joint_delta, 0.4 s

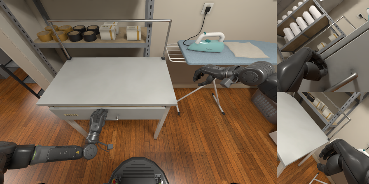R joints 44 74 -42 110 77 -44 3, 492 -318 975, 21 12 -97, 86 46 24, 18, tips 15 31 125, 21 63 126, 4 63 125, -13 63 122, -27 65 109. L joints 35 51 -101 101 -75 -78 131, 414 205 772, 84 -9 -53, -53 7 -85, 2, tips 15 -38 124, 21 -55 125, 4 -55 125, -13 -58 123, -28 -58 109. Torso joints 300. Base. Head 0 49. Camera 84 -1 1385, 63 0 -77, 0 -100 0

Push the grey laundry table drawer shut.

R500499500499500500499499t500500500i500499500m500500500r500501500l499500500 L507498505493505510503502t500501500i500500500m499495501r499496501l500499500 B500500500
